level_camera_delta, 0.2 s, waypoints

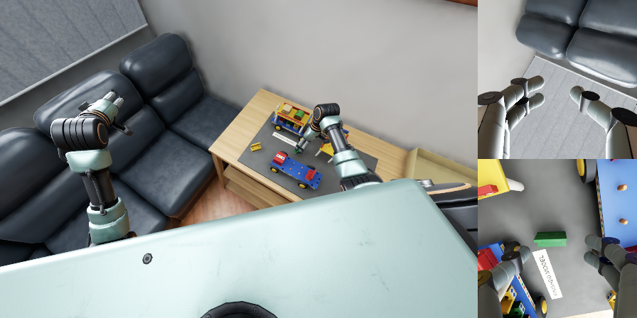R 338 699 441, 0 100 0, -71 0 -70, 65, tips 0 -41 146, 12 40 147, -12 40 147. L -417 381 399, -35 43 83, -72 44 -53, 31, tips 0 24 145, 12 -24 147, -12 -23 146. Base. Camera 1563, 0 89 46, 100 0 0

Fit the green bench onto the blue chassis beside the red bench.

R498521519500502500499t500500500i500501500m500500500 L500500499500500500499t500500500i500500501m500500500 B500500500
